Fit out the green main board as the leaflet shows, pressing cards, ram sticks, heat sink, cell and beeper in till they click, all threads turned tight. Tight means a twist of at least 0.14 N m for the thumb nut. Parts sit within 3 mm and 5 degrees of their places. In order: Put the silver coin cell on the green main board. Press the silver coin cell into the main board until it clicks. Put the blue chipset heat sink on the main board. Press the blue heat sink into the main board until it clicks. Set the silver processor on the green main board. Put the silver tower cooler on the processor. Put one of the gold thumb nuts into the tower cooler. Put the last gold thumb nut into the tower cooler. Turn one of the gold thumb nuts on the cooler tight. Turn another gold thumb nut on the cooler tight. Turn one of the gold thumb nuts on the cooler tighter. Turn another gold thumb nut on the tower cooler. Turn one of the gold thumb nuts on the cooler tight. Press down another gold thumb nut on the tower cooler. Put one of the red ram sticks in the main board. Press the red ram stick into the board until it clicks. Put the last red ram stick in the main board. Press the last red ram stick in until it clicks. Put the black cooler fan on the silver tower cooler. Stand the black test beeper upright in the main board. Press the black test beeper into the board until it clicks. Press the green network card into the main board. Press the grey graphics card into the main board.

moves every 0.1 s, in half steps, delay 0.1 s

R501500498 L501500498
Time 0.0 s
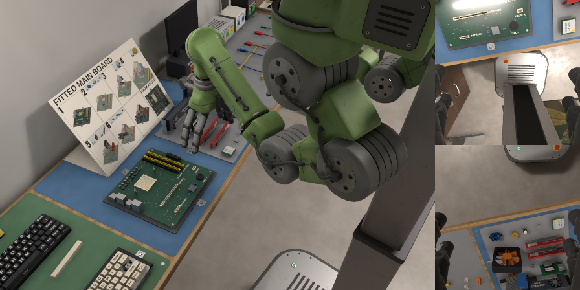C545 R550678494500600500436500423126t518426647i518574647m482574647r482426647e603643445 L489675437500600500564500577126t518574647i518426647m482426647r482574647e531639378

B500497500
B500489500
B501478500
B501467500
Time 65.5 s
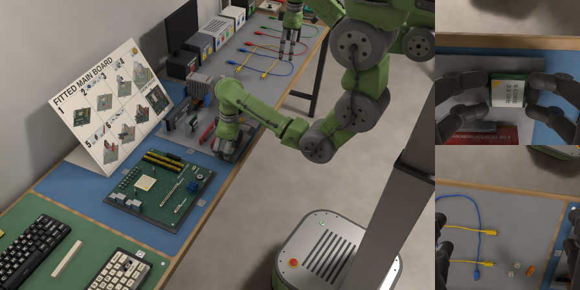C545 R566692575500600500466500406126t518426647i518574647m482574647r482426647e617654523 L504737479500600500453500412034t518525631i518475631m482475631r482525631e566684433

Li500505500m500505500r500495500
Lt500502500i500501500m500501500r500499500
Lt500500499i500504498m500504498r500496498
Lt500497498i500507496m500507496r500492496
Lt500495497i500509495m500509495r500490495
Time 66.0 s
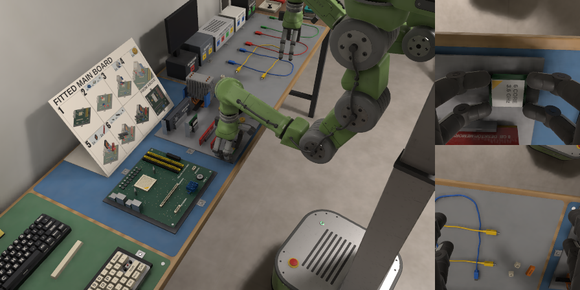C545 R566692575500600500466500406126t518426647i518574647m482574647r482426647e617654523 L505737479500600500453500412034t518526631i518476631m482476631r482525631e566684433

L501494498i500509496m500509496
L501488498
L501478498
L501468498
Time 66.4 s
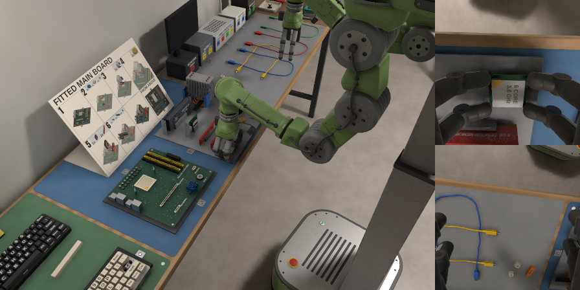C545 R566692575500600500466500406126t518426647i518574647m482574647r482426647e617654523 L504735479500600500453500412034t518526630i518476631m482476631r482525631e566683433

L501468498
L502474501
L502486501
hold
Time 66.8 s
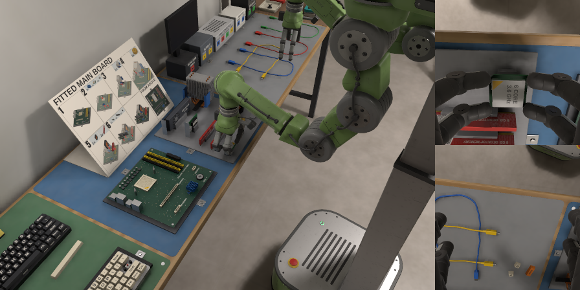C545 R566692575500600500466500406126t518426647i518574647m482574647r482426647e617654523 L504729479500600500453500412034t518526630i518476631m482476631r482525631e565682434

hold
L490494493500506500500
L478490485500514500500
L460484477500526500500
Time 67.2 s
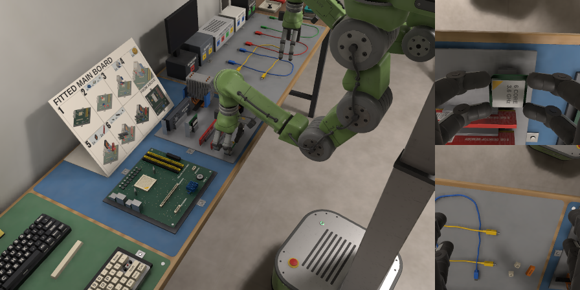C545 R566692575500600500466500406126t518426647i518574647m482574647r482426647e617654523 L503729478500600500451500413034t518526630i518476631m482476631r482525631e564682434

L444480469500536500500
L428478461500546500500
L420478455499554502500
L414478452501558503500
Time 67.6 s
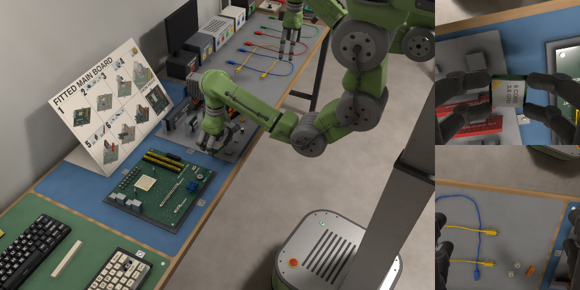C545 R566692575500600500466500406126t518426647i518574647m482574647r482426647e617654523 L490725471500600500428501431034t518526630i518476631m482476631r482525631e555678437

L414480452499558502500
L412482452499556502500
L410484452499556502500
L411490451499556502500
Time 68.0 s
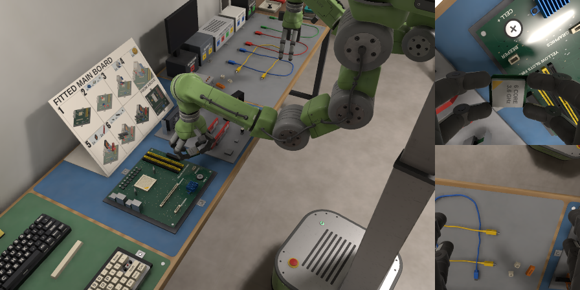C545 R566692575500600500466500406126t518426647i518574647m482574647r482426647e617654523 L470721461500600501406500467034t518526630i518476631m482476631r482525631e540672437

L412494452501558503500
L416498453501558503500
L419504457501556503500
L428516461501554503500
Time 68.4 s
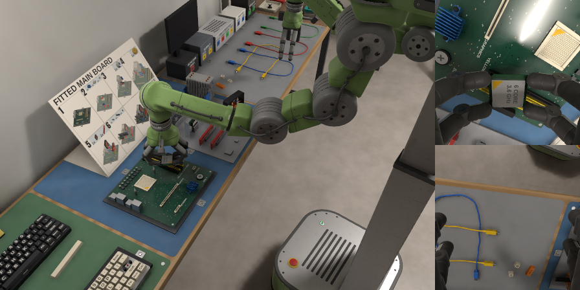C545 R566692575500600500466500406126t518426647i518574647m482574647r482426647e618654523 L451721451501600501400501509034t518526630i518476631m482476631r482525631e525664436

L440526467500552504500
L456536477500544504500
L472540484499532502500
L487534494499518502500
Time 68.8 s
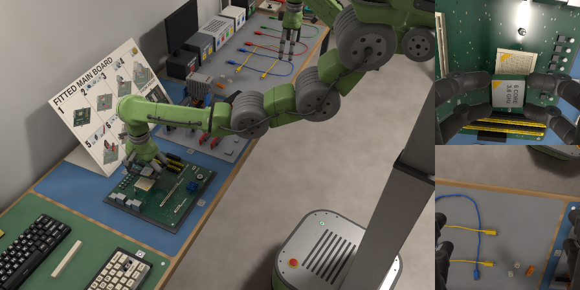C545 R566692575500600500466500406126t518426647i518574647m482574647r482426647e618654523 L438728444501600501411500545034t518526630i518476631m482476631r482525631e515659434

L496522498
L502510501
hold
hold
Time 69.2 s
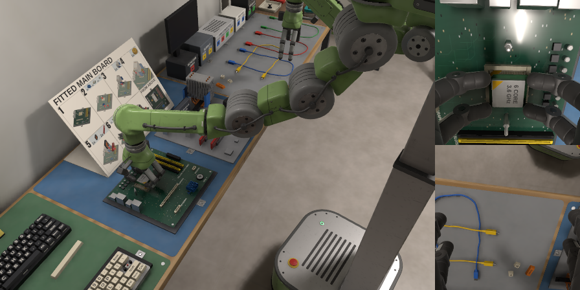C545 R566692575500600500466500406126t518426647i518574647m482574647r482426647e618654523 L437732443500600501412500547034t518526630i518476631m482476631r482525631e514659434

hold
hold
hold
L504508502
L505516503499502502500
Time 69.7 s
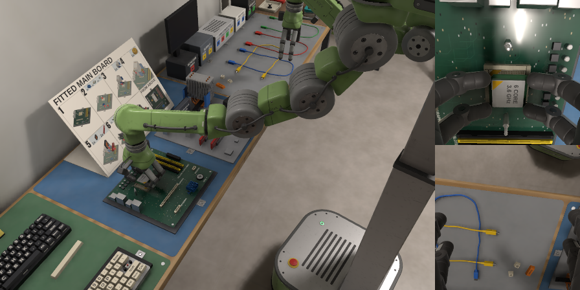C545 R566692575500600500466500406126t518426647i518574647m482574647r482426647e618654523 L437732443500600501412499547034t518526630i518476631m482476631r482525631e514659434

L505516503
L504512502
L503506499
hold
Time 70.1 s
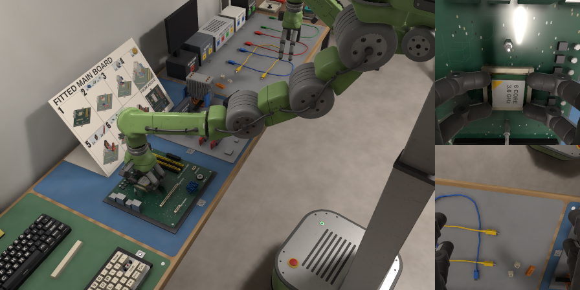C545 R566692575500600500466500406126t518426647i518574647m482574647r482426647e618654523 L438735444499600501412499548034t518526630i518476630m482476631r482525631e514660435

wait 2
Lt500498499i500504499m500505499r500495498
Lt500501500i500501500m500501500r500499500
Li500499500m500499500r500501500
Lt500502500i500498500m500498500r500502500
Lt500503500i500497500m500497500r500503500
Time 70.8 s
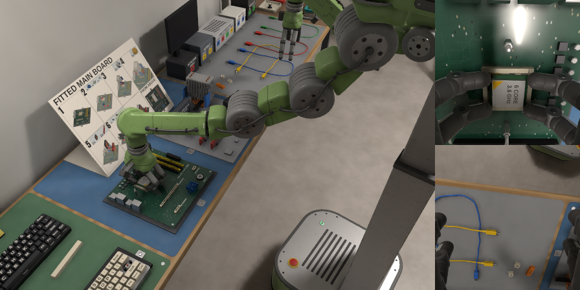C545 R566692575500600500466500406126t518426647i518574647m482574647r482426647e617654523 L438735444499600501412499548035t518527630i518476630m482476630r482525630e514660435

Lt500504500i500496500m500496500r500504500
Lt500502500i500495501m500495501r500505501
Li500495501m500495501
Lr500504501
